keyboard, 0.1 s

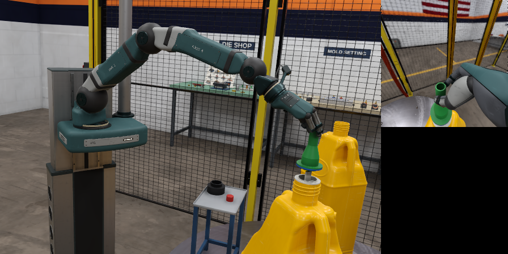R 354 224 924, 60 76 23, 35 0 -94, 11, tips 16 27 124, 15 62 125, 7 45 62. Base. Camera 1458, 2 24 97, 100 -6 0

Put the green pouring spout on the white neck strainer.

> f8 x11
